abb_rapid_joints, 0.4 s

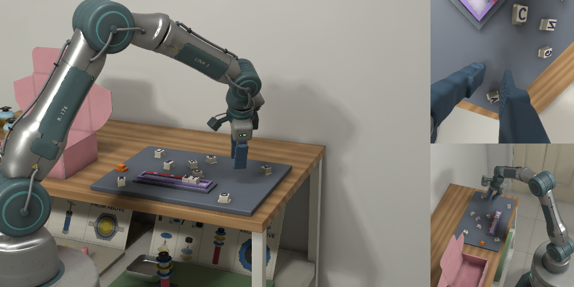R joints 49 27 94 27 52 8, 489 -398 80, 36 12 -92, 88 27 38, 28. Torso joints 68. Base. Camera -1210 -671 739, 92 18 -34, 18 -98 -2
MoveAbsJ [49.3,27.5,94.5,26.7,51.9,8.3], vmax, fine, tool0;
g_MoveTo 27.9;
Set_torso [67.8];
Set_base [0.0,0.0,0.0];

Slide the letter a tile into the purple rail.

MoveAbsJ [51.3,45.0,65.5,26.9,71.8,-10.5], vmax, fine, tool0;
Set_base [0.2,0.1,0.0];
